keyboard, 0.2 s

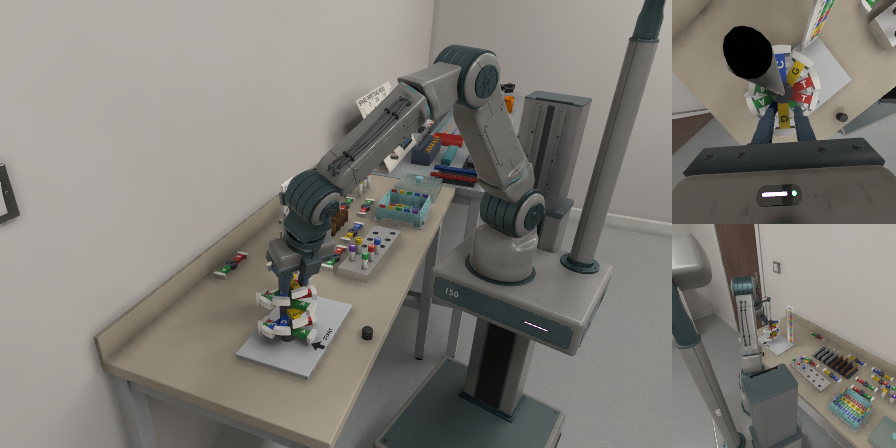R -70 526 771, -18 94 30, 85 -1 53, 28. Base. Camera 1491, 1 46 89, 100 -2 0

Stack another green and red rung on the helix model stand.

> d2 r12 s4
